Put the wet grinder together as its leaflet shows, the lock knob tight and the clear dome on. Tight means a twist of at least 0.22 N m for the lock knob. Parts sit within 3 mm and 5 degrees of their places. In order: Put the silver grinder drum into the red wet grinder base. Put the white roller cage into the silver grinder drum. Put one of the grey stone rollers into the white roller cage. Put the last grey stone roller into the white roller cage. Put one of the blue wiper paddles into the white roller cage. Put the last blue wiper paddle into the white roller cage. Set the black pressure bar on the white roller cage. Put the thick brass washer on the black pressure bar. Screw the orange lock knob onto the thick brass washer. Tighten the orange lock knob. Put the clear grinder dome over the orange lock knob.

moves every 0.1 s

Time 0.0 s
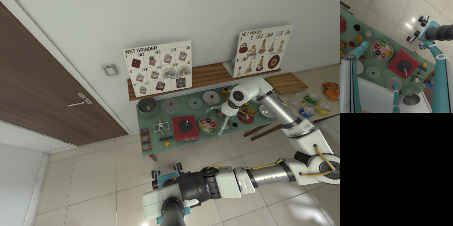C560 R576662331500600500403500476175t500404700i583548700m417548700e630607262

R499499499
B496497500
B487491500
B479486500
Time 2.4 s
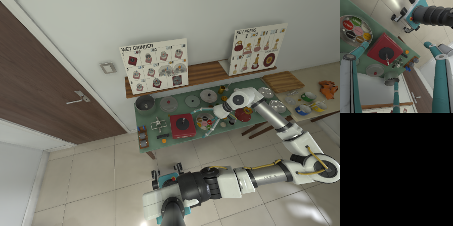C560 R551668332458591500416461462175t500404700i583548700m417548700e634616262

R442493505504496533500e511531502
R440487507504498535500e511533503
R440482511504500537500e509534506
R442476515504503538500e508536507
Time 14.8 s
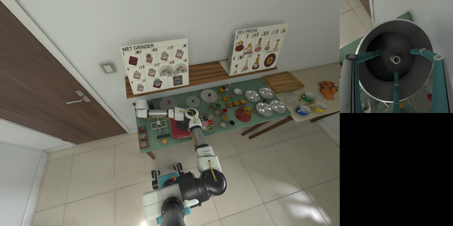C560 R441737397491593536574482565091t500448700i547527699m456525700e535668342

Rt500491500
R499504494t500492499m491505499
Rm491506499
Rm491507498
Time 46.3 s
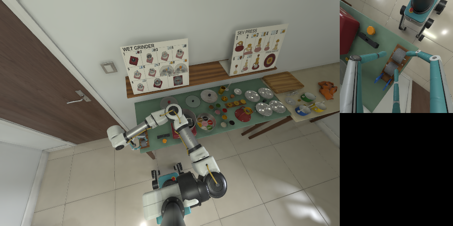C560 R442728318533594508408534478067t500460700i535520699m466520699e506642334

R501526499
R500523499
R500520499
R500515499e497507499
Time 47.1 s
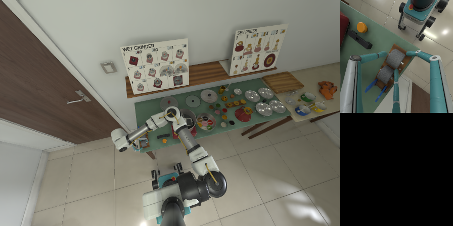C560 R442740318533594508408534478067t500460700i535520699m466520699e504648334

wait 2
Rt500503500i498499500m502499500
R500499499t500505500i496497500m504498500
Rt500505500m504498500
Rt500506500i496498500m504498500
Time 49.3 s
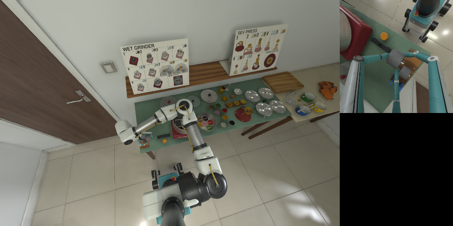C560 R458718324533594507408534480052t500471699i529517699m471518699e522634339

R557460523e560461502
R556460522500503499500e560469500
R555459521500503499500e560473497
R555458520500503499500e559466490
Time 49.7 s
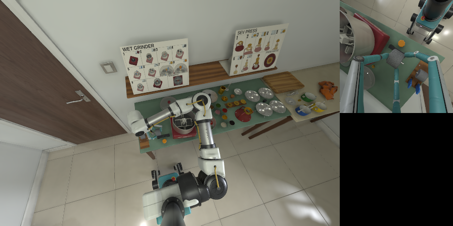C560 R477705331533594506407534482052t500471699i529517699m471518699e542621339

R555457520500503499500e559466486
R556458519e560472484
R557461519500502499500e559476481
R560468520500502499500e560479478
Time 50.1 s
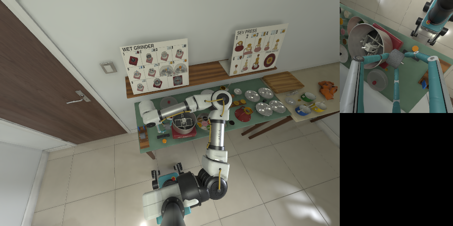C560 R496692339533594505407534485052t500471699i529517699m471518699e562612334

R563475521500503499500e561487477
R565483521500503499500e563498478
R566491523500503499500e559500476
R564498525e555505477
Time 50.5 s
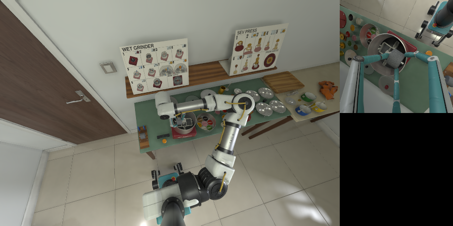C560 R517686346533594504407533488052t500471699i529517699m471518699e582608326

R560502526e548511480
R549507525501501499500e540517486
R536510523
R521508516
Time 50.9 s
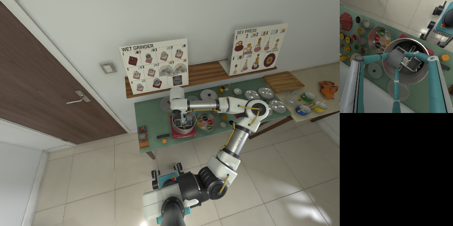C560 R535688355533594504406534489052t500471699i529517699m471518699e596612320

R510504509
hold
R500499500
hold
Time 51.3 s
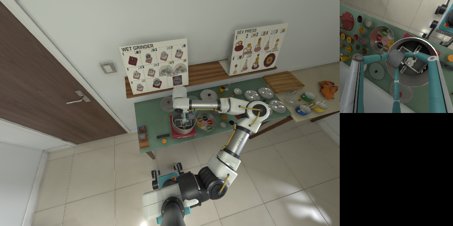C560 R538690357534594504407534489052t500471699i529517699m471518699e597614320

hold
R499508500500500501500
R500517501500500503500
R501526501499500503500
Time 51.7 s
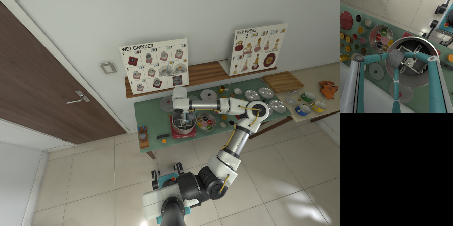C560 R538693358533594504406533489052t500471699i529517699m471518699e598616320

R501528501
R500528500500500501500t500512498i482490495m518488495e504513503
R499527499
R498525499
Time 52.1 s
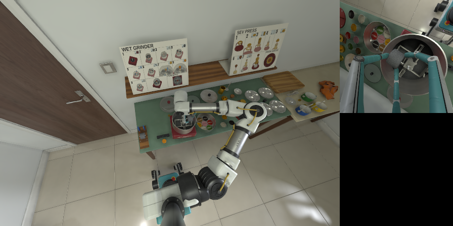C560 R538703358531595503406531489052t500470699i529518699m470517699e599620321

R499523498
R499519498
R499515498
R498513498
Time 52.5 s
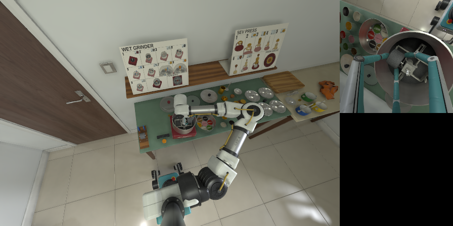C560 R538710358531595503406531489052t500470699i529518699m470517699e599623323

R498511499500500501500
R498509499
R498507498i483489495m518489495
R498504498
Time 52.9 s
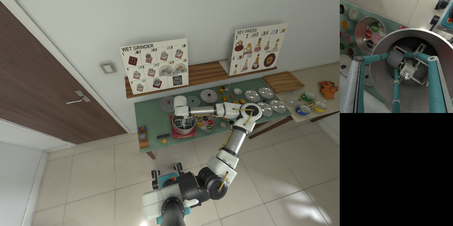C560 R538714358530595503405531489052t500470699i529518699m470517699e599625323

hold
R499499499
hold
hold
Rt500507499i491495498m509495498
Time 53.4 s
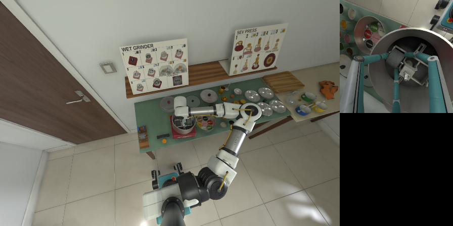C560 R538715358530595503405530489052t500470699i529517699m470517699e599626324

Rt500501500i500500501m501500500
Rt500499500i501500500m499501500
Rt500499500i501501500m499501500
Rt500498500i501501500m498501500
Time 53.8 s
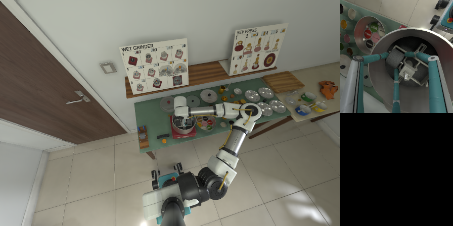C560 R538715358530595503405530489057t500468700i531518699m469518699e599626324

Rt500498500i502502500m498501500
Rt500497500i503502500m498501500
Rm499500500
R499499499m501500500
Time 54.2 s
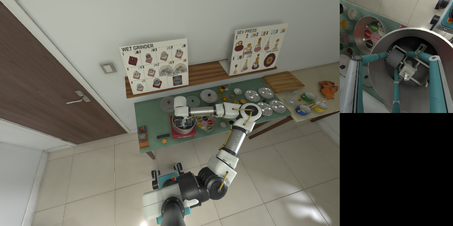C560 R538715358530595503405530489062t500464700i533520699m467519699e599626324

Rt500498500i500499500m501500500
R498495499t500498500i499499500
R497487498m499500500
R495478498e499490497
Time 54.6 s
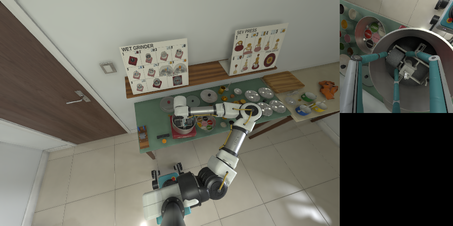C560 R537713358530595503405530489062t500463700i533519699m467519699e599625323

R494471498e497484496
R490467497e494482497
R483463495
R471464492498497502500
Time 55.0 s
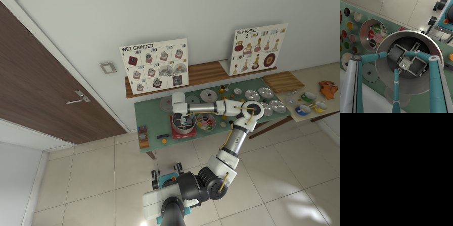C560 R533702357530595503405530489063t500463700i533519699m467519699e597619323

R456467488497492504500
R445474485495486507500
R437482483493481510500e472493512
R435491482492477512500e474497512
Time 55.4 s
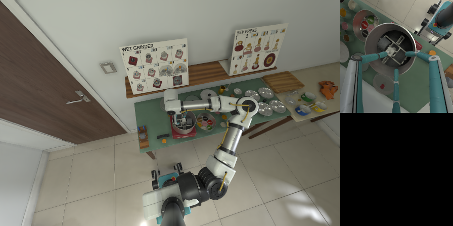C560 R515694353522598502406521472063t500463700i533519699m467519699e588614326

R434499482493475514500e475503513
R434506482494474515500e479510514
R435512482495473516500e480516515
R436517483496473516500e479520516
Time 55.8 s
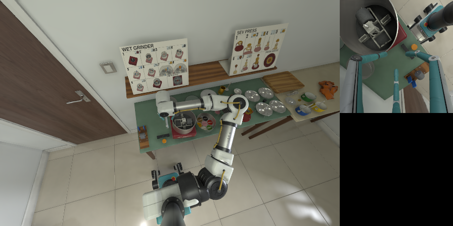C560 R492697347505600499417504444063t500463700i533519699m467519699e579616331

R436521483497473516500e480523516
R437523484498473517500e480527516
R437524484499473517500e481528515
R438525484501473517500e480529514
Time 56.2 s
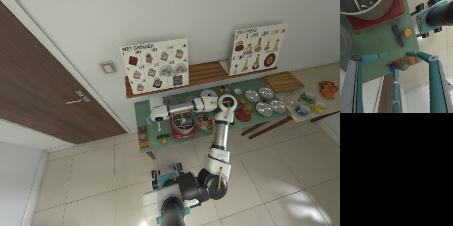C560 R470705342487599496439489421063t500463700i533519699m467519699e571623336

R438525483502473517500e478532514
R439527483503475516500e475533513
R440529484503479515500e472533512
R447532486503484512500e472531510
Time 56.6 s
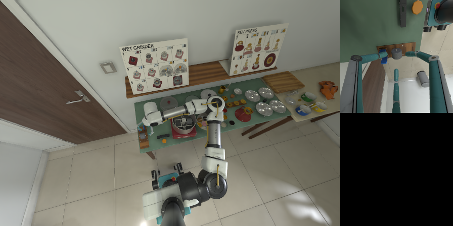C560 R449714337472596493466483408063t500463700i533519699m467519699e562633341

R458535488502490508500e475529508
R472532492502494505500e482524505
R485525495e490518503
R494517497e497511501
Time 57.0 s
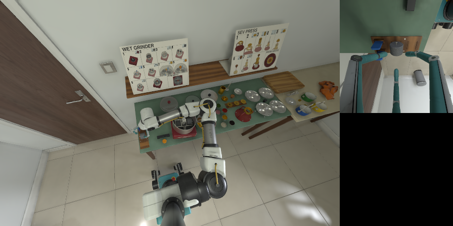C560 R440724335467594492474483405063t500463700i533519699m467519699e554641343

hold
hold
hold
hold
R500499499
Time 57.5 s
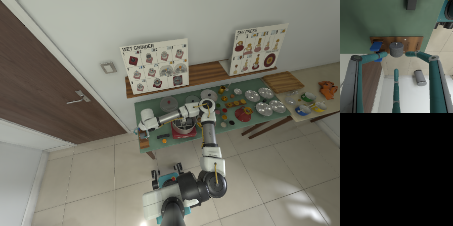C560 R440726335467594492474483405063t500463700i533519699m467519699e554642343

hold
hold
R500499499
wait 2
R500507499t500498500i502501500m499501500
R501516499
R501524499t500498500m499501500
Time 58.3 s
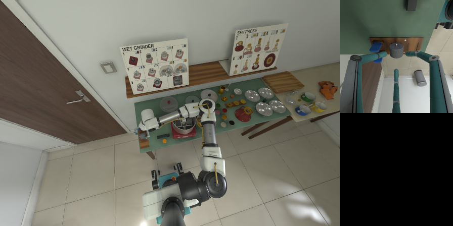C560 R440728335467594493474483405065t500461700i534519699m466519699e554644344

R500526499
R499523499
R499520498
R500516498500499499500
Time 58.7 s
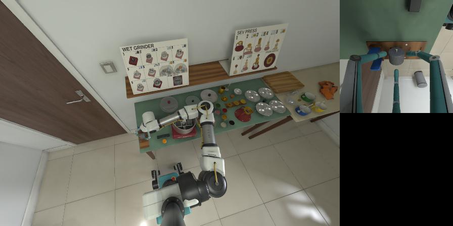C560 R440736335467594492474483405066t500460700i534520699m466520699e554649344

R500511498
R499506499500500500500
hold
hold
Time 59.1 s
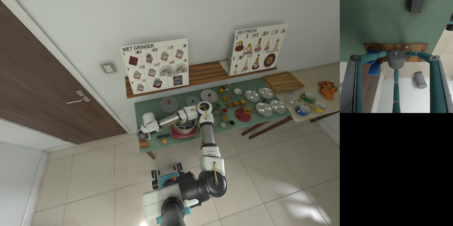C560 R440740335467594492474483405066t500460700i534520699m466520699e553651344

R500499499500500500500
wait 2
Rt500505500i496498500m504498500
hold
Rt500505500i496498500m504498500
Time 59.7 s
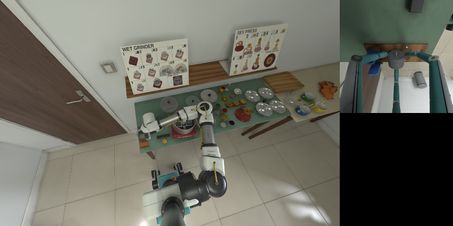C560 R440740335467594492474483405060t500464700i531518699m469518699e553651344

Rt500501500i496498500m504497500
Ri496498500m504497500
Ri501500500m504498500
Rt500504499i497498499
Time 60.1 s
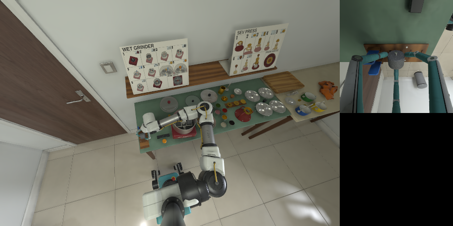C560 R440739335467594492474483405056t500464700i530517700m472516700e553651344

Rt500509498i490494498m509495498
Rt500514497i483490496m516491496
Rt500514497i482489495m518489495
R499495499
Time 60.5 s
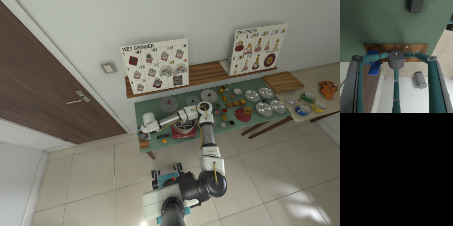C560 R440740335467594492474483405052t500467699i528516699m473516700e553651344

R499487499i483490495
R502476499
R507465500e512478498
R519457503
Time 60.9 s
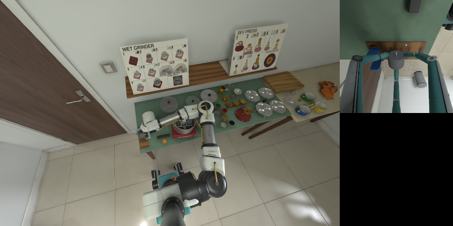C560 R441734335467594492474483405052t500467699i528516699m473516700e555648343

R532452507500501500500
R544451510500502500500i482492495
R552454512500503500500
R556456514500503500500e557479482
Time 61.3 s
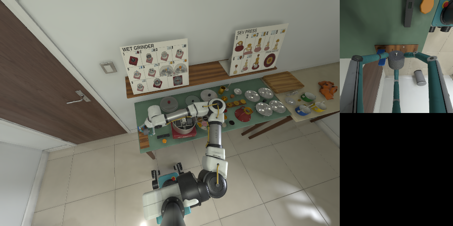C560 R454719338466594493472483405052t500467699i528517699m473516700e569639341

R557458514500503499500
R557458515500503499500
R557459514500503499500
R557459514500503500500
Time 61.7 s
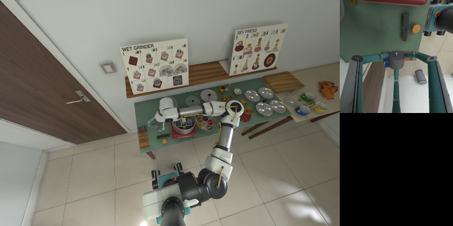C560 R473705343466594494469483407052t500467699i528517699m473516700e587633333

R558460515500503500500e549491470
R558461515500503500500
R560464515500503499500
R561472515499503499500
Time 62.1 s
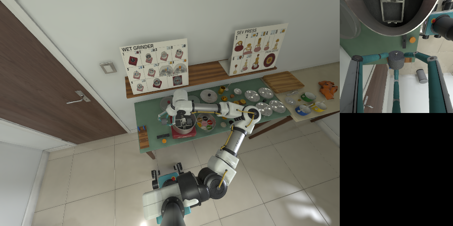C560 R492693349466594496465483408052t500467699i528517699m473516700e603631323

R563483516
R558493515500502500500e536511469
R550501512
R535504508i483491496m519490494
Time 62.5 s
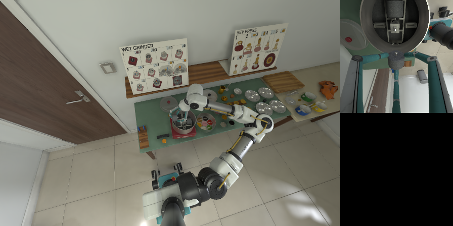C560 R512689354465594496463483409052t500467699i528517699m473516700e615634312

R521503504500500499500
R510501502
R503499500
Ri481492495m517489494
